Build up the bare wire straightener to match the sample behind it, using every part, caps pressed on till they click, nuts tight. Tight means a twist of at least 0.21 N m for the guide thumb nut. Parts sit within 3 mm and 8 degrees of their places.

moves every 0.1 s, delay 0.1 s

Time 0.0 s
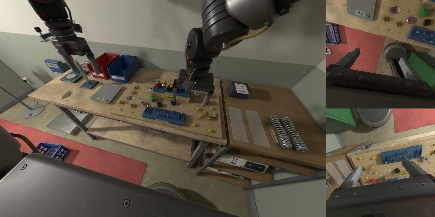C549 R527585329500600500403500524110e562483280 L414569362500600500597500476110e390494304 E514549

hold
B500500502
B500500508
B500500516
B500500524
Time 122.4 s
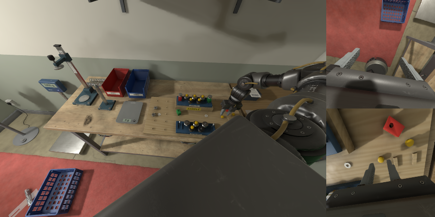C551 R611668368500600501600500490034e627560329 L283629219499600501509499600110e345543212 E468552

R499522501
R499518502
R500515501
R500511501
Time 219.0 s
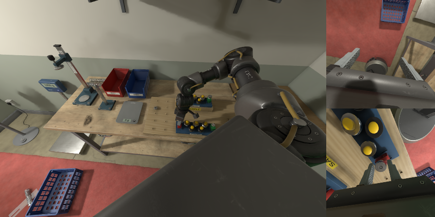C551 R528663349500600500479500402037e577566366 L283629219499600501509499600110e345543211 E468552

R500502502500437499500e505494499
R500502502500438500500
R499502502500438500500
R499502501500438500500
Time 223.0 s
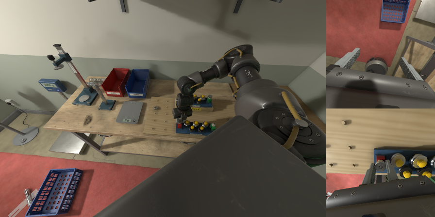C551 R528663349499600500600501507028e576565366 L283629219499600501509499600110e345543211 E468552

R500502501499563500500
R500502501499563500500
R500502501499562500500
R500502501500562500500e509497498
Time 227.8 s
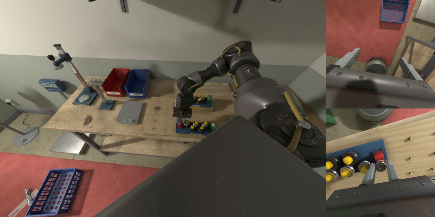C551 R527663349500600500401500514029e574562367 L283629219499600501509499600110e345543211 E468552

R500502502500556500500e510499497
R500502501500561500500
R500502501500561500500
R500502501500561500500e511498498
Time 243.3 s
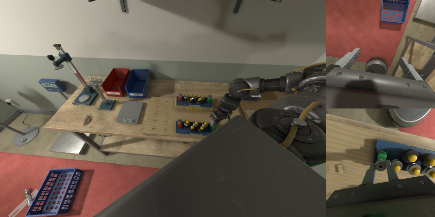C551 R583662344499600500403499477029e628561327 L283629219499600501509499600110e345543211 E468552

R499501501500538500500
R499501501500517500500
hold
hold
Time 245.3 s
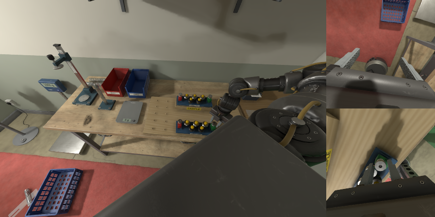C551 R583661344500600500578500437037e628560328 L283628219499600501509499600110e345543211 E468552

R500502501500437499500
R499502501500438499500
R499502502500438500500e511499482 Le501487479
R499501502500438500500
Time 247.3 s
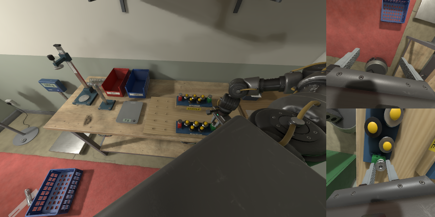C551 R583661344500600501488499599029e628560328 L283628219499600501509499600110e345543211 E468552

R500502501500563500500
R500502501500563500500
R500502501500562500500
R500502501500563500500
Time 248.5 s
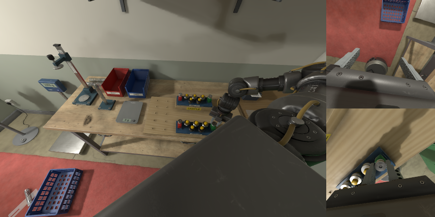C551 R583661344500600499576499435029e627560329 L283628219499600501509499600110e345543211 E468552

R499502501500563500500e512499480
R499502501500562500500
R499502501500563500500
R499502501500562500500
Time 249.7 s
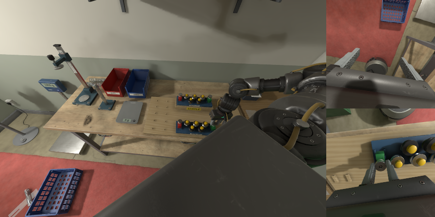C551 R583662344499600500400499507029e628561328 L283629219499600501509499600110e345543211 E468552

R500502501500518500500
hold
hold
hold
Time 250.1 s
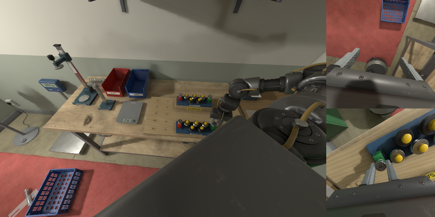C551 R583662344499600500405499531029e628561328 L283629219499600501509499600110e345543211 E468552

R500502501500477500510
R500502501500453500508
R500502501500439500500
R499501502500437499500
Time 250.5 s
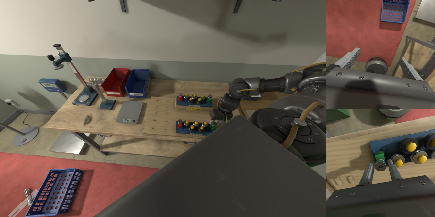C551 R583662344499600500401499483037e628561328 L283629219499600501509499600110e345543211 E468552

R499501502500438499500e510500482
R499501501500438500500
R499502501500437500500
R500502501500437500500
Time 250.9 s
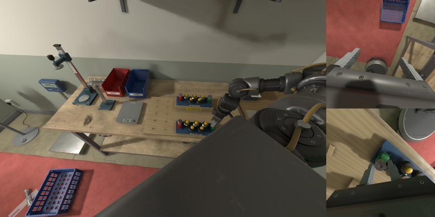C551 R583662344499600500437499422037e628561328 L283629219499600501509499600110e345543211 E468552

R500502502500437500500
R500502501500437500500
R499502501500438499500
R499501501500438499500
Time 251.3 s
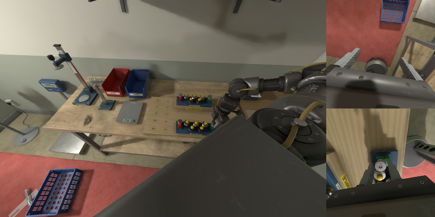C551 R583662344500600500516500401037e628561328 L283629219499600501509499600110e345543211 E468552

R499501502500437500500
R500502501500437500500e512499480
R500502501500438500500
R500502501500438500500
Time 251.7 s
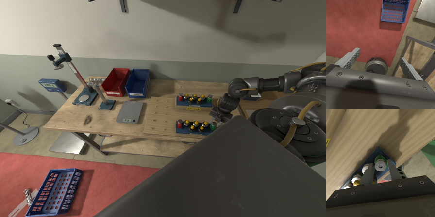C551 R583662344500600500589500454037e628561329 L283628219499600501509499600110e345543211 E468552

R500501501500437500500
R500501502500437500500
R499501501500438500500
R499502501500437500500
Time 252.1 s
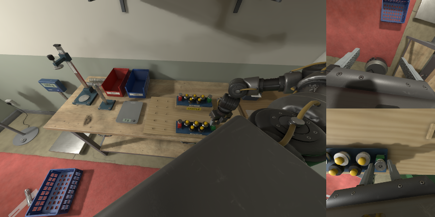C551 R583661344500600500594500535037e628560328 L283628219499600501509499600110e345543211 E468552

R499502501500437500500e511499482 Le501487478
R500502502500438500500
R499502502500438500500
R500502501500438500500
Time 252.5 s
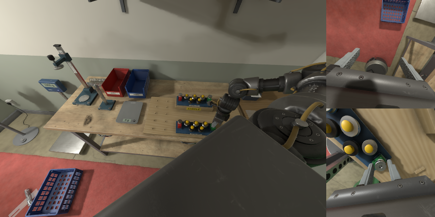C551 R583662344500600501546499589037e628561328 L283629219499600501509499600110e345543211 E468552

R499501501500437500500
R500501501500437500500
R499501501500437500500e511499481
R500502501500442499481
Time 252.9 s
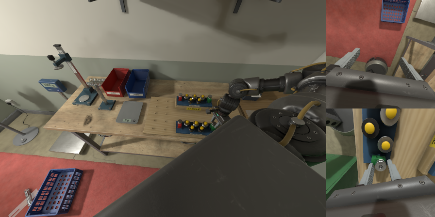C551 R583662344500600501465499594037e628560328 L283629219499600501509499600110e345544211 E468552

R499502501500461500500
R500502501499488500500
R500502501499520500500
R500502501500544500500
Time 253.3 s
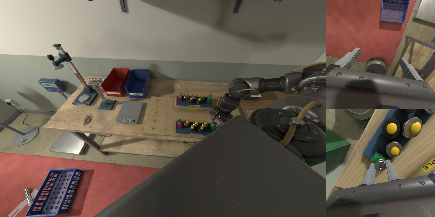C551 R583662344500600500435500576029e628560328 L283628219499600501509499600110e345543211 E468552

R500502501500558500500
R500502501500562500500
R500502501500562500500
R500502501500563500500e511499483 Le501486479
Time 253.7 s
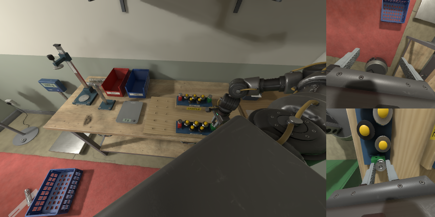C551 R583662344500600501499499600029e628560328 L283628219499600501509499600110e345543211 E468552

R500502501500562500500
R500502501500563500500
R500502501500563500500
R500502501499563500500
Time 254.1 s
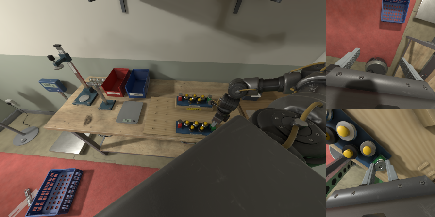C551 R583662344500600501573499568029e628561329 L283629219499600501509499600110e345543211 E468552

R500502501500562500500
R500502501500562500500
R500502501500563500500e512499481
R500502501500563500500
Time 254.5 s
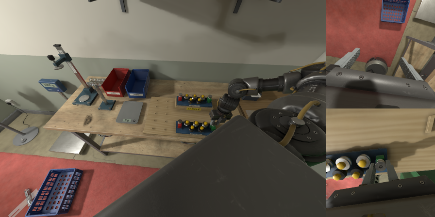C551 R583662344501600500600499492029e627561329 L283629219499600501509499600110e345543211 E468552

R500502501500563500500
R500502501500563500500
R499502501500563500500
R499502501500562501500
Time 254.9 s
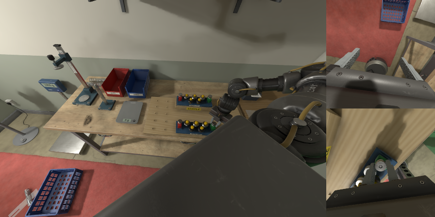C551 R583662344501600500552499415029e627561329 L283629219499600501509499600110e345543211 E468552

R499502501500562501500e513499479
R499502501500563500500
R499502501500563500500
R499502501500563500500
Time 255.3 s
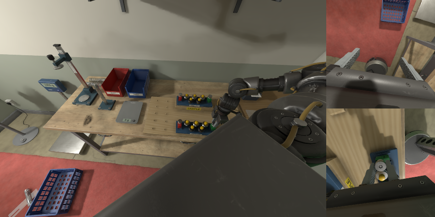C551 R583662344500600500472500404029e627561329 L283628219499600501509499600110e345543211 E468552

R499502501500563500500
R499502501500563500500
R499502501500563500500e512499480
R499502501500562500500
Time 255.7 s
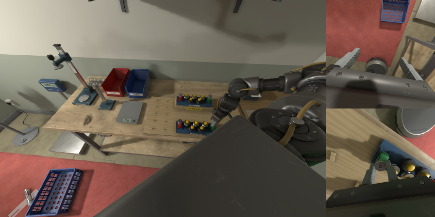C551 R583662344500600500415500448029e628560328 L283628219499600501509499600110e345543211 E468552

R499502501500562500500
R500502501500559500500
R500502501500540500500
R500502501500518500500
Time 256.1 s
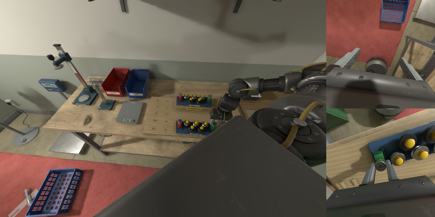C551 R583662344500600500403500524029e628561328 L283628219499600501509499600110e345543211 E468552

hold
hold
R500501501500477500510
R500501501500454500508
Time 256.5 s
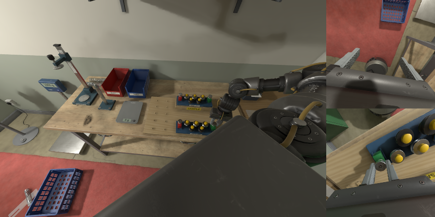C551 R583662344500600500405500530029e628561328 L283628219499600501509499600110e345543211 E468552

R499502501500439500500
R499502501500438500500
R499501502500437500500e511499481
R500501502500437500500
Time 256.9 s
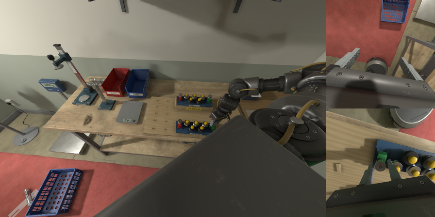C551 R583662344500600500411500454037e628560328 L283628219499600501509499600110e345543211 E468552

R500502502500437500500
R500502501500438500500
R500502501500438500500
R499501501500437500500
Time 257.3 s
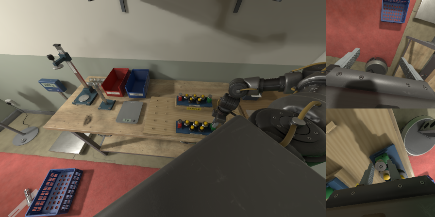C551 R583662344499600500474500403037e628560328 L283628219499600501509499600110e345543211 E468552

R499501501500437500500
R500502501500437499500
R500502501500437499500e511499483 Le501487479
R500502501500438500500
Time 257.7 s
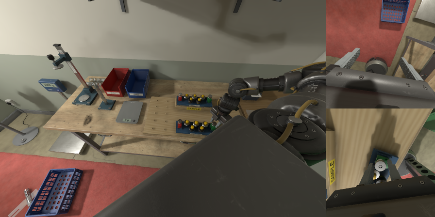C551 R583662344501600500563499422037e627561329 L283628219499600501509499600110e345543211 E468552

R499501502500437501500
R500502500500437500500
R500501501500437500500
R499502502500437500500
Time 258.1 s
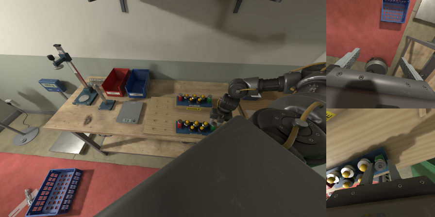C551 R583662344500600500599500484037e628561329 L283629219499600501509499600110e345543211 E468552

R499502502500437500500
R499502502500438500500
R500501501500437500500
R500501501500438500500e512498480
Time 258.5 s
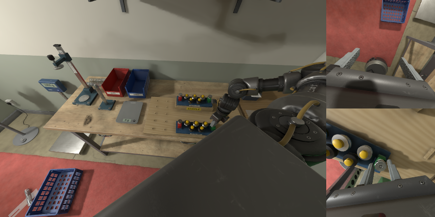C551 R583662344500600500571500570037e627561329 L283629219499600501509499600110e345543211 E468552

R500502501500437500500
R499502501500437500500
R499502501500437500500
R499501501500437500500
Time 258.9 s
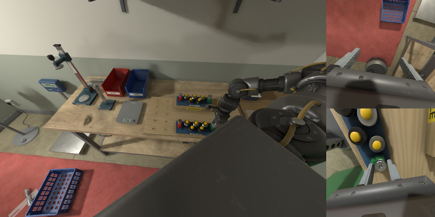C551 R583662344500600500506500600037e628561329 L283628219499600501509499600110e345543211 E468552

R499501502500438500500
R500502501500441500481e512499481 Le501487480
R500502501500461500500
R499502501500488500500
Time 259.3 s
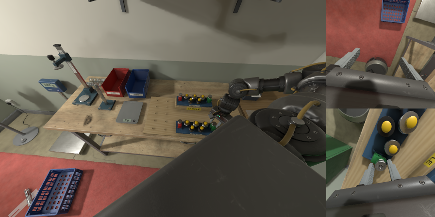C551 R583662344499600501430499571031e628561328 L283629219499600501509499600110e345543212 E468552

R500502501499520500500
R500502501499544500500
R500502501500558500500
R500502501500561499500
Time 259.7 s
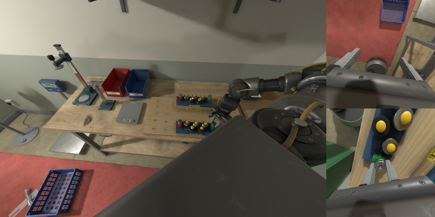C551 R583662344500600501468499595028e628561328 L283629219499600501509499600110e345543211 E468552

R500502501500562500500
R500502501500563500500
R500502501500563500500e510500481
R500502501500563500500
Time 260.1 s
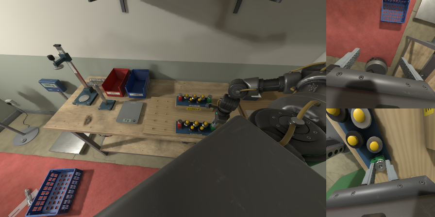C551 R583662344500600501549499587028e628561329 L283629219499600501509499600110e345543211 E468552

R500502501500562500500
R500502501500563500500
R500502501500563500500
R500502501500563500500
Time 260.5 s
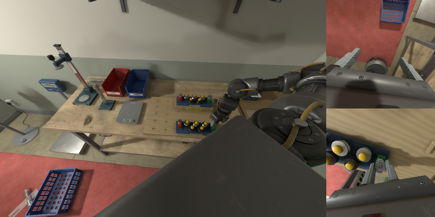C551 R583662344501600500597499523028e627561329 L283629219499600501509499600110e345543211 E468552

R500502501500562500500
R500502501500563501500
R500502501500562501500e512499480
R500502501500563500500
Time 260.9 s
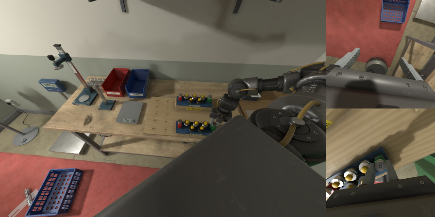C551 R583662344500600500588500453028e627561329 L283629219499600501509499600110e345543211 E468552

R500502501500563500500
R500502501500564500500
R500502501500563500500
R500502501500562500500
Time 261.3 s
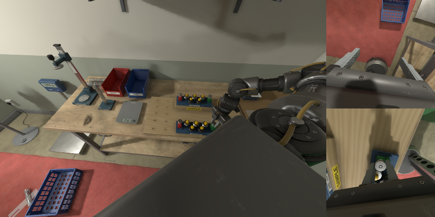C551 R583662344500600500523500403028e627561329 L283628219499600501509499600110e345543211 E468552

R500502501500563500500e512499480
R500502501500563500500
R500502501500563500500
R500502501500563500500
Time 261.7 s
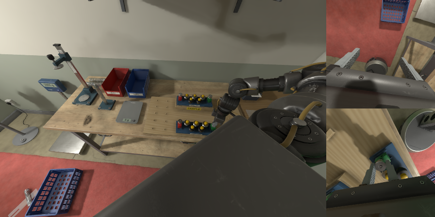C551 R583662344500600500435500424028e628561328 L283628219499600501509499600110e345543211 E468552

R500502501500563500500
R500502501500563500500
R500502501500563500500
R500502501500559500500
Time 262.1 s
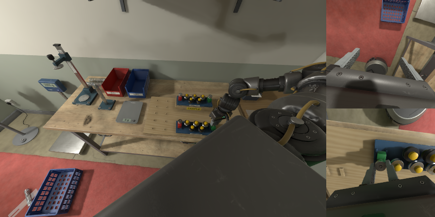C551 R583662344500600500401500486028e628560328 L283628219499600501509499600110e345543211 E468552

R500502501500540500500
Re511499480
hold
hold
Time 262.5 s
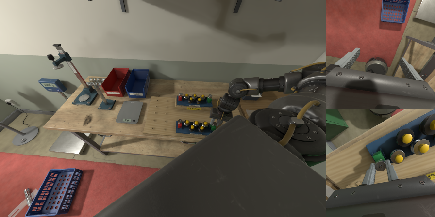C551 R583662344500600500405500531028e628560328 L283628219499600501509499600110e345543211 E468552

hold
hold
R499502501500478500510
R499502501500457500509
R499502501500443500500
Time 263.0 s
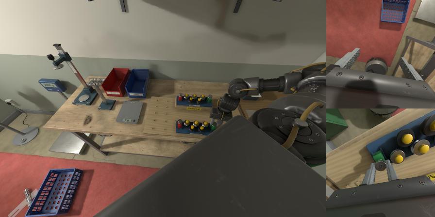C551 R583662344500600500403500524028e628561328 L283628219499600501509499600110e345543211 E468552

R500501501500442500500
R499501502500440500500
R500502501500441500500
R499502502500441500500
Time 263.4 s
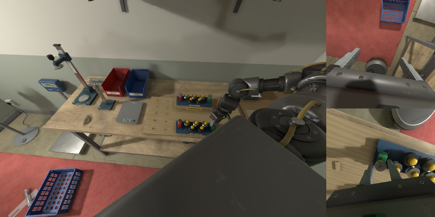C551 R583662344500600500414500450037e628560328 L283628219499600501509499600110e345543211 E468552

R500502501500442500500
R500501501500441500500e511499483 Le501486479
R500501501500441500500
R499501502500441500500
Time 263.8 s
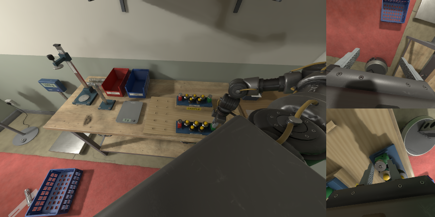C551 R583662344500600500474500403037e628560328 L283628219499600501509499600110e345543211 E468552

R500502501500441499500
R500502501500441499500
R499502501500441500500
R499502501500441500500
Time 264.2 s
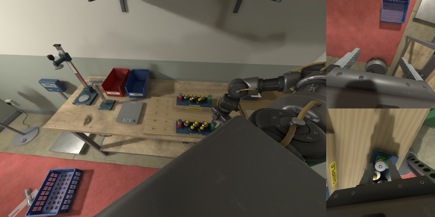C551 R583662344500600500550500413037e627561329 L283628219499600501509499600110e345543211 E468552

R500501502500442500500
R500501501500441500500e512499482 Le501487479
R500501502500441500500
R499502501500441500500
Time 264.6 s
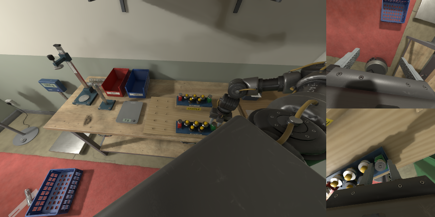C551 R583662344501600500596499474037e627561329 L283628219499600501509499600110e345543211 E468552

R500502501500441500500
R499502501500442500500
R499501502500441500500
R500502501500441499500
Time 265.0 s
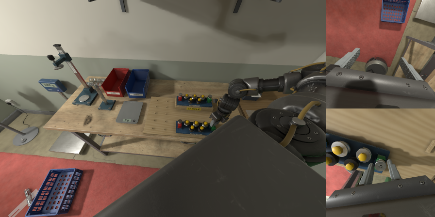C551 R583662344500600500582500558037e627561329 L283629219499600501509499600110e345543211 E468552

R500501501500441500500e512498481
R500502501500441500500
R499501501500441500500
R499501501500441500500
